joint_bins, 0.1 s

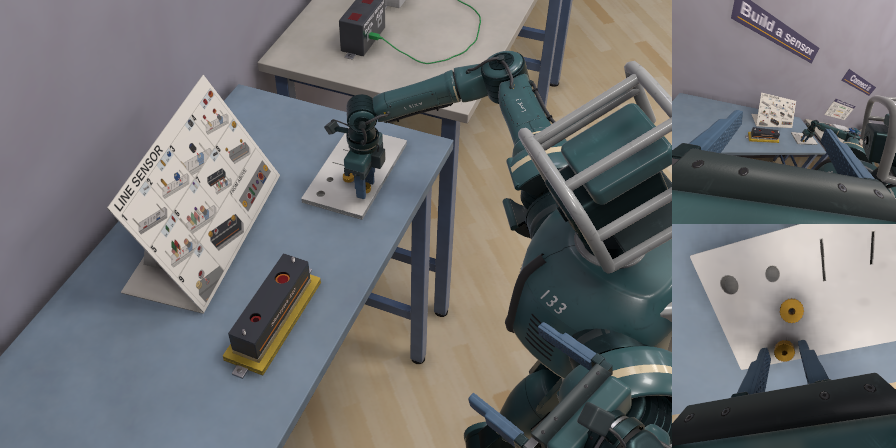R joints 89 92 -106 88 -89 73 25, 342 -578 32, -1 0 -100, -47 -88 0, 40. L joints 50 62 40 128 -57 85 31, 238 267 531, 59 -80 -7, -78 -59 20, 110. Torso joints 438. Base. Camera 441 828 1388, -1 -69 -72, -100 8 -6

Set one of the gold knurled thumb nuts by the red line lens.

128 128 128 128 128 128 128 92 128 128 128 128 128 128 128 255 128 128 128 128
